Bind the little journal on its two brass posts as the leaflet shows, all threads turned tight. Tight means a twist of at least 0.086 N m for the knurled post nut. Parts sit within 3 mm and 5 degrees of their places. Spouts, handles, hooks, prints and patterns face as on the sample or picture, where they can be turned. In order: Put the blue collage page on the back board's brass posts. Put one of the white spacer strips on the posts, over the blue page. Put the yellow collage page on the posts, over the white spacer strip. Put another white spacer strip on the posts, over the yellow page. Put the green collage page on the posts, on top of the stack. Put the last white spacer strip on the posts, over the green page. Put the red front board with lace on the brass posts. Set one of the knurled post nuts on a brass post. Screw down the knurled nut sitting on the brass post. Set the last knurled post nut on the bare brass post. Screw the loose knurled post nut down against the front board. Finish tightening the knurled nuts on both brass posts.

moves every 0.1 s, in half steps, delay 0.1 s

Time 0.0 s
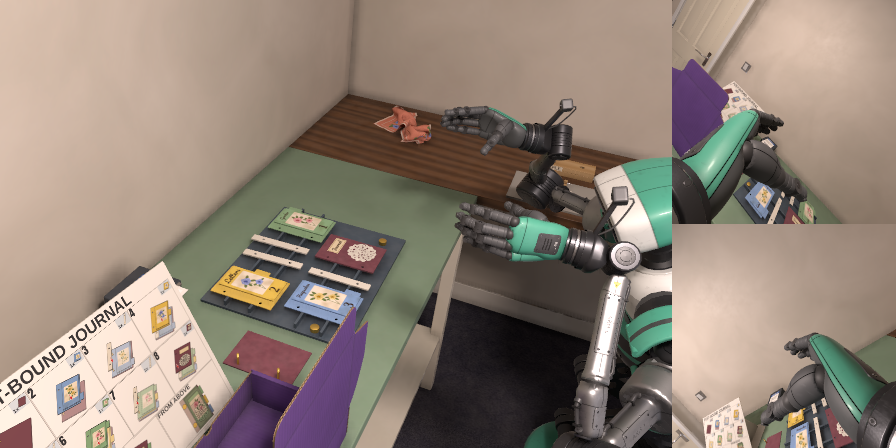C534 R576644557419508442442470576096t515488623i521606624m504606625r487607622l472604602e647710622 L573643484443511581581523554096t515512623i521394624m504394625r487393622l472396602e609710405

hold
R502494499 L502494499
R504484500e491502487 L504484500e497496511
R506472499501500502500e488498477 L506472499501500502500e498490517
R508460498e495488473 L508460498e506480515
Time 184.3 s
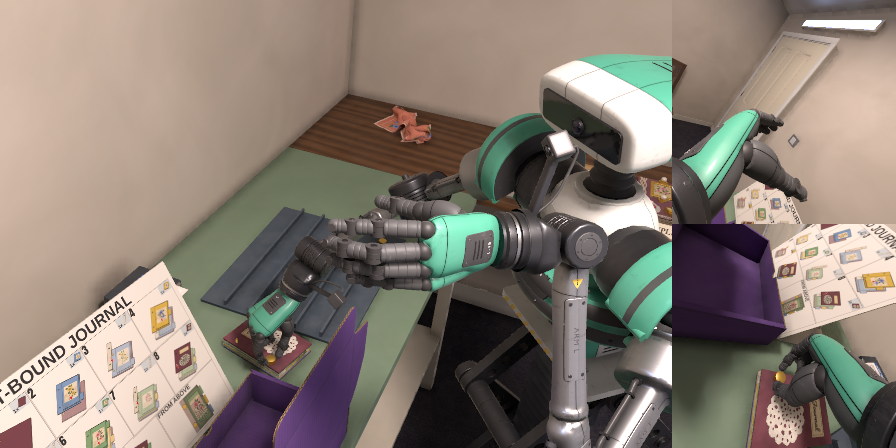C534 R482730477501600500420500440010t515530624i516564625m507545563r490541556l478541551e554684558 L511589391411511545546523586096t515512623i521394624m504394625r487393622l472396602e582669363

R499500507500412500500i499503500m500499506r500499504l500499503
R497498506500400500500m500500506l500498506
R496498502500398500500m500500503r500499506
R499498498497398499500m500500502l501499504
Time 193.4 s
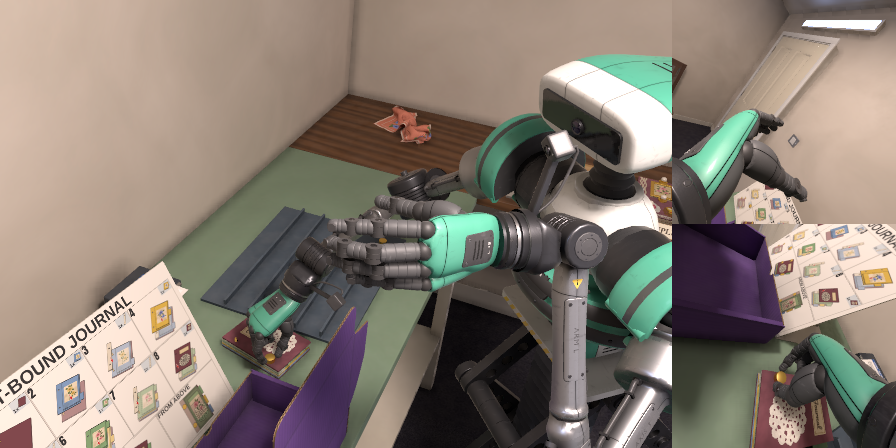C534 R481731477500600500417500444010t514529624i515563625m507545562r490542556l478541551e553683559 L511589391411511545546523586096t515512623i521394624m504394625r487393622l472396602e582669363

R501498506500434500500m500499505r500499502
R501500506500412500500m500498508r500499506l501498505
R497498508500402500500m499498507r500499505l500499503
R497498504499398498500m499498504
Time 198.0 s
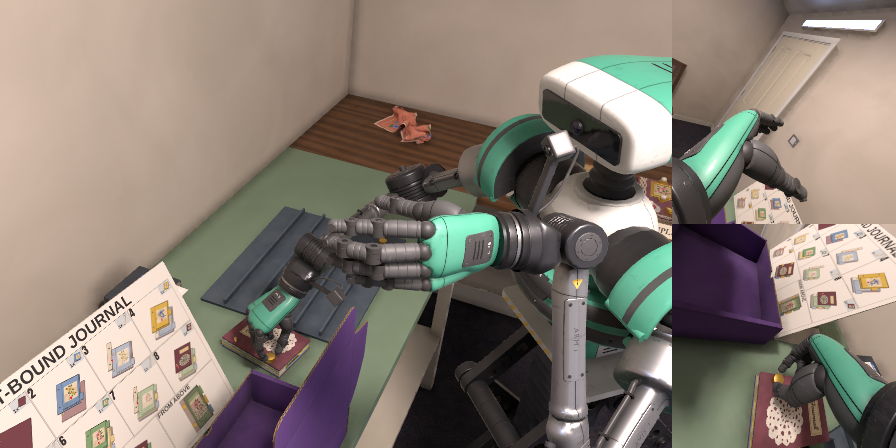C534 R481729478500600500420500441010t514528624i516560626m507545563r490542556l478541551e552680561 L511589391411511545546523586096t515512623i521394624m504394625r487393622l472396602e582669363

R503500510500410500500t500498500m500499507r500499506l500499503
R499498507498402501500t501500500m499500504l501499506
R497498504498398501500m499500502
R496498502500398500500m500500502r500500502l501499504
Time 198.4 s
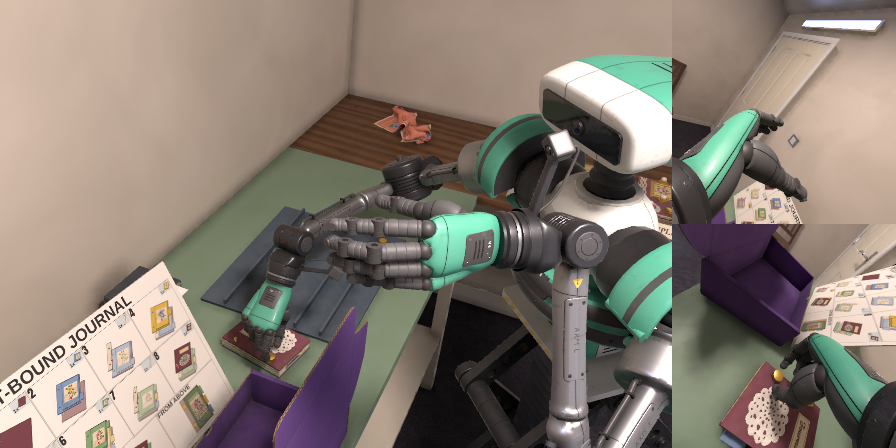C534 R482729480500600501465501406016t514525624i515568626m507544569r490541561l478540555e548676561 L511589391411511545546523586096t515512623i521394624m504394625r487393622l472396602e582669363

R497498499500398500500m500500502r500500502
R498498496500398500500m500500502r500500502
R500500496500400500500m500500502r500500502
R503502496500416500500m500500502
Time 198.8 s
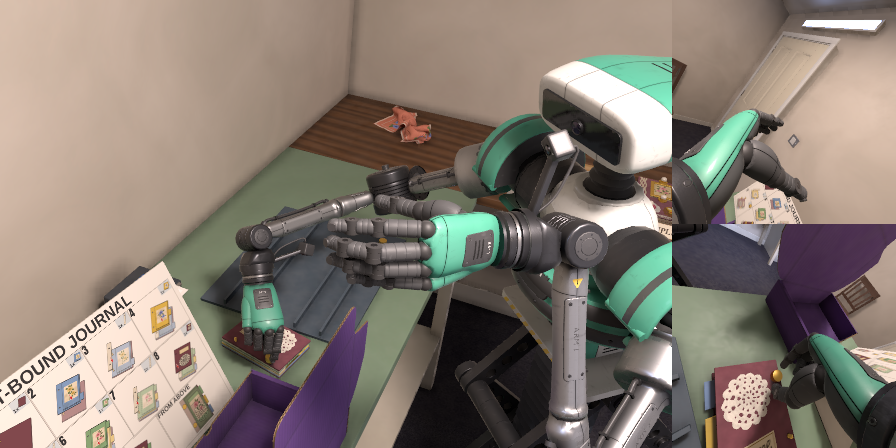C534 R481729480499600500536500407016t515525624i515569626m506544571r490541564l479539559e538675547 L511589391411511544546523586096t515512623i521394624m504394625r487393622l472396602e582669363

R504502498500440500500m500500502
R502502499502468499500m500500502r500500501
R500500500503488501500
hold
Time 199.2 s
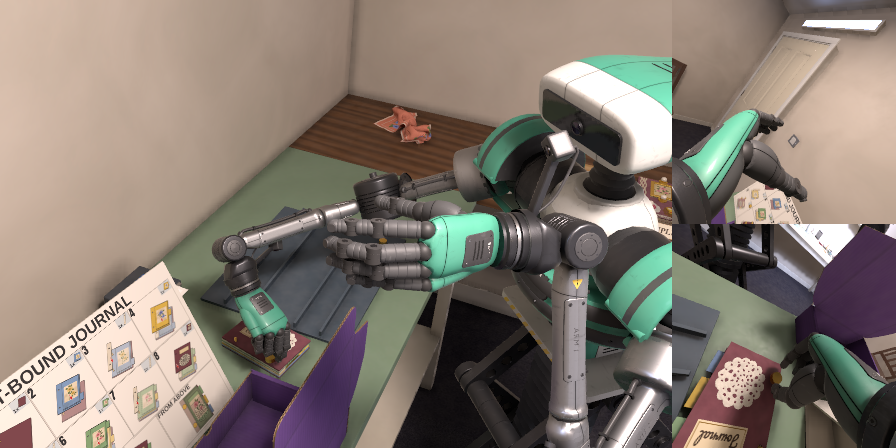C534 R481729479500600499573500432016t515526624i515569626m506544573r490541565l479539559e532672534 L511589391411511544546523586096t515512623i521394624m504394625r487393622l472396602e582669363

R501500502500500500500
hold
hold
Rt500502500i500496499
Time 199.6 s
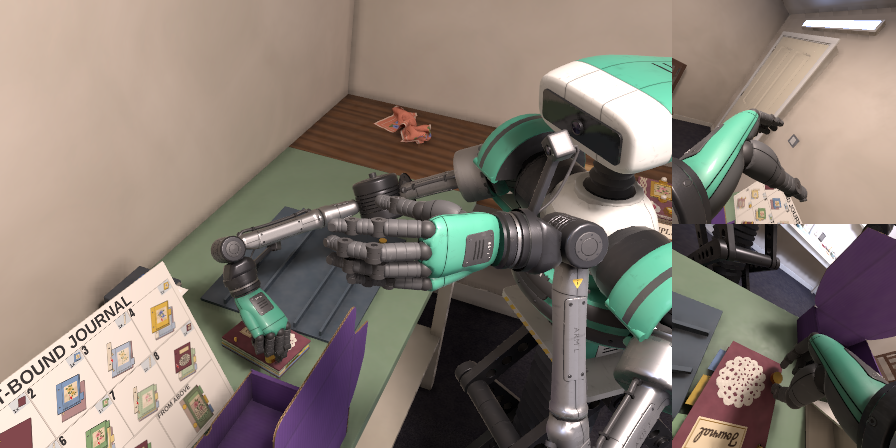C534 R481729479500600500574500433016t515526624i515569626m507544574r490541566l479539559e531672534 L511589391411511545546523586096t515512623i521394624m504394625r487393622l472396602e582669363

Rt500505500i500493500
R500498500i500494500
Rt500504500i500495500
Rt500504500i500496500
hold
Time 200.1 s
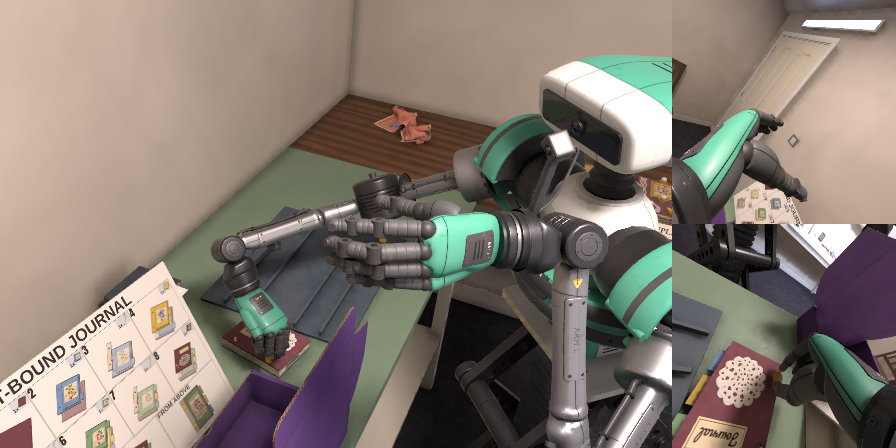C534 R481729479500600500574500433008t515530624i515562626m507544574r490541566l479539559e531672534 L511589391411511545546523586096t515512623i521394624m504394625r487393622l472396602e582669363

Rt500503499i501495499
Rt500502500i500500499
Ri500501500
hold
hold
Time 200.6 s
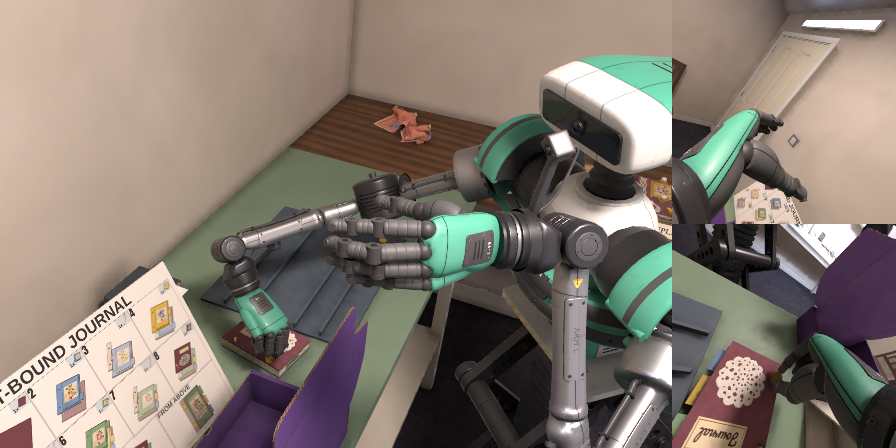C534 R481729479500600500574500433002t515534624i516559625m506544574r490541566l479539559e531672534 L511589391411511545546523586096t515512623i521394624m504394625r487393622l472396602e582669363

R500502500
R500506500
R500508500
R501506502
hold
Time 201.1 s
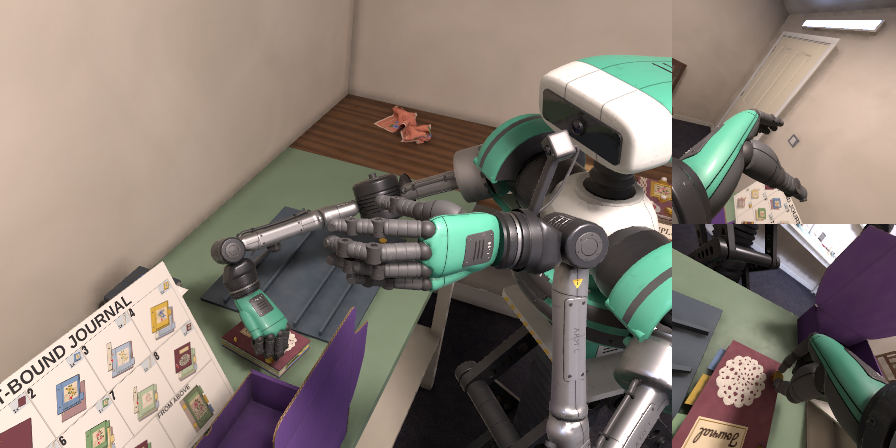C534 R481730479500600500574500433002t515534624i516560626m506544574r490541566l479539559e531672533 L511589391411511545546523586096t515512623i521394624m504394625r487393622l472396602e582669363

hold
R500504500t500499500
hold
Rt500502500
Rt500504500
R501506502
R501508502t500505500
R502510499500502500500t500505500
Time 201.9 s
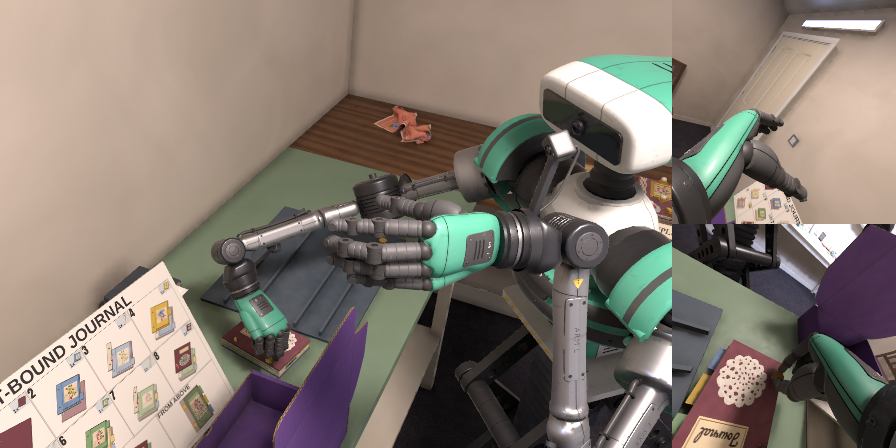C534 R481730479499600500574500433001t515536625i516560626m506544574r490541566l479539559e531672533 L511589391411511545546523586096t515512623i521394624m504394625r487393622l472396602e582669363

R502510499500514500500t500506500i500499500
R502510499502528499500t500507500
R502510499501536497500t501509497i501492498m500500499r500500499
R502510499499536498500t502511496i502490497m500500498r500500498l500500498
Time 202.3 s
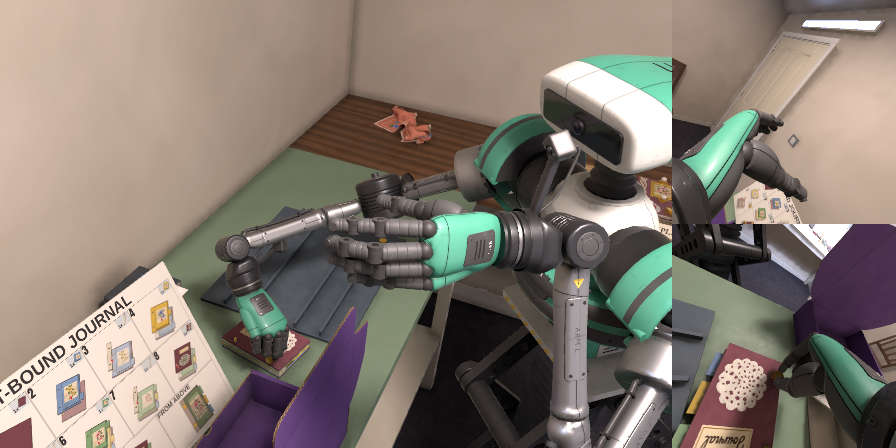C534 R481730480499600500565501424000t514538626i516560626m506544574r490541566l479539559e533673536 L511589391411511545546523586096t515512623i521394624m504394625r487393622l472396602e582669363

R502512499500536500500t502512496i502489497m500500497r500500497
R502510499500536500500t502513496i501490497m500500497r500500497l501500497
R502510499499538498500t502514496i501489497m500500497r500500497l501501498
R502510499499538498500t503515495i502488496m500500497l501501498
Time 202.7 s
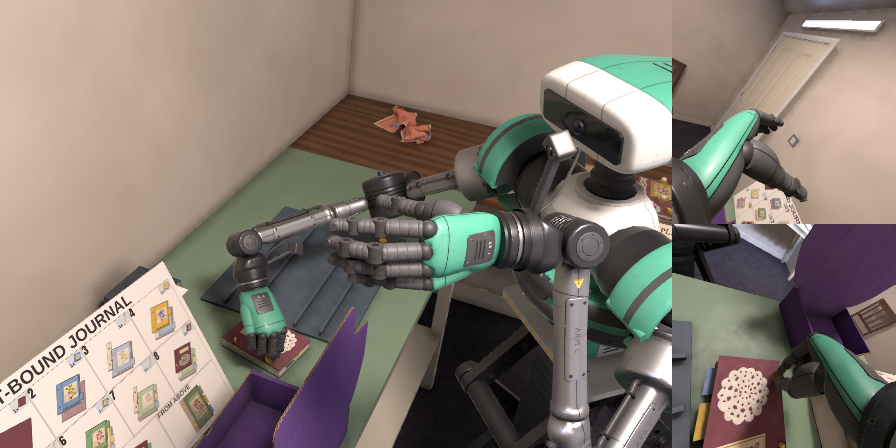C534 R481730479499600500544501410000t513539625i516556625m507544571r490541563l479539557e536675543 L512589391411511545546523586096t515512623i521394624m504394625r487393622l472396602e582669363

R502510499500538500500e520504535
R502512499500536500500t503516494i502487495m500500497r500501498l500501498
R502512499499536498500t504516494i502486494
R502512499499536498500t504517493i502485493m500500498r500501498l500501498
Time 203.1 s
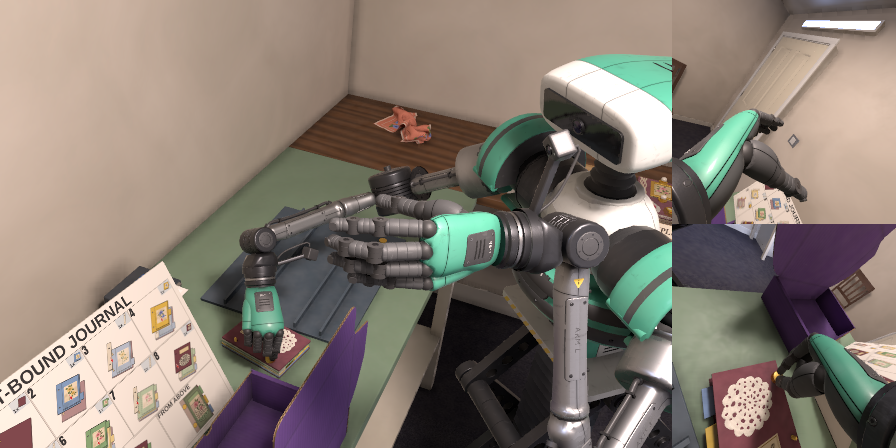C534 R481730479499600500522500402000t513540624i517556625m507544568r490541561l479540555e540676550 L511589391411511545546523586096t515512623i521394624m504394625r487393622l472396602e582669363

R500512500500538500500t504518493i502484493m500500498r500501498
R502512499500538500500t505520492i503483492
R502510499499538498500i503481492r500501498l500500499
R500510500499534498500t505522491i504480491m500501498
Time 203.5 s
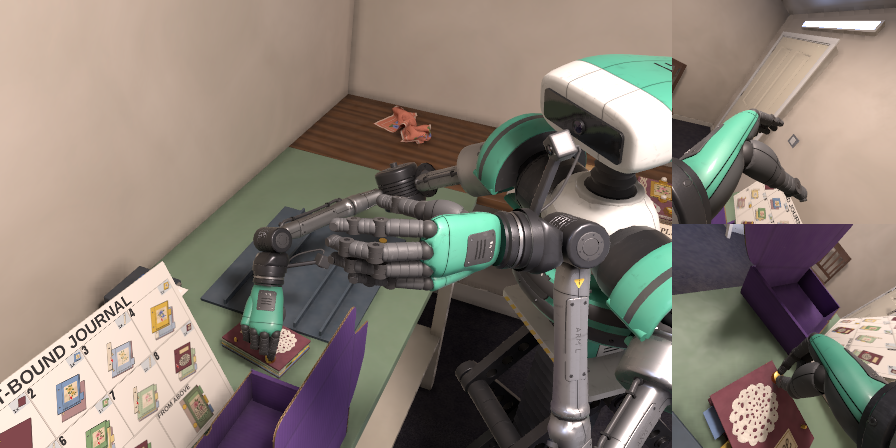C534 R481730479499600500492500400000t513540624i517556625m507544565r490542558l478541553e544677555 L512589391411511545546523586096t515512623i521394624m504394625r487393622l472396602e582669363

R502510499500522500500
Rt505523490i504479490r500500499l500501499
hold
hold
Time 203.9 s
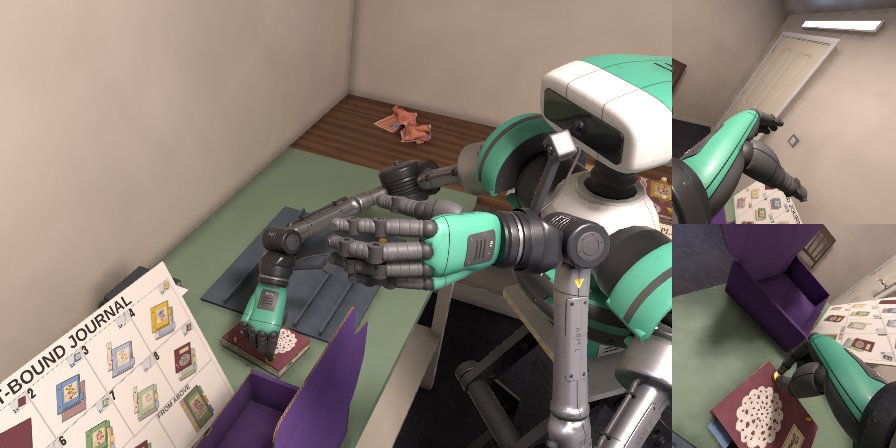C534 R482730479499600500479500402000t513540624i516556625m507545564r490543557l478542552e547677558 L511589391411511545546523586096t515512623i521394624m504394625r487393622l472396602e582669363

R502512499501516497500
R502514499501532497500
R502514499501540497500
R502514499500542500500
